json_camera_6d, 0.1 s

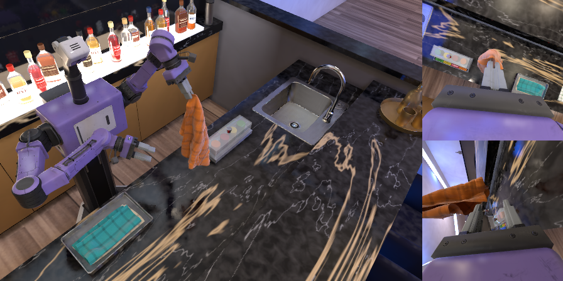R -268 61 1311, 91 33 25, -41 71 58, 47. L -83 -171 1119, 41 77 50, -51 64 -58, 2. Base. Camera 1261, 8 -68 -73
{"right": {"position": [-0.268, 0.061, 1.311], "rotation": [-0.013, 0.626, -0.780, -0.408, 0.709, 0.575], "gripper": 0.047}, "left": {"position": [-0.083, -0.171, 1.119], "rotation": [0.760, 0.017, -0.649, -0.505, 0.643, -0.575], "gripper": 0.002}, "base": [0.000, 0.000, 0.000]}

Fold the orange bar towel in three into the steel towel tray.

{"right": {"position": [-0.259, 0.053, 1.318], "rotation": [0.001, 0.461, -0.887, -0.417, 0.807, 0.419], "gripper": 0.047}, "left": {"position": [-0.082, -0.172, 1.120], "rotation": [0.760, 0.017, -0.650, -0.506, 0.642, -0.576], "gripper": 0.000}, "base": [0.000, 0.000, 0.000]}
